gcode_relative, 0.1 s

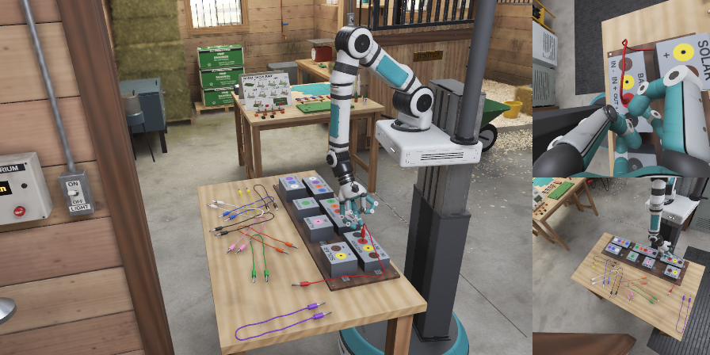R 294 247 123, -27 54 -80, 52 -61 -59, 48, tips 0 28 101, 26 -8 108, 20 27 146, -20 28 147, -26 -9 108. Base. Camera 636 1470 891, 0 -91 -42, -100 3 -5

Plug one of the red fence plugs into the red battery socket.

G91 G1 X-0.2 Y0.2 Z1.8 A-2.9 B-1.9 C2.0 S48.3
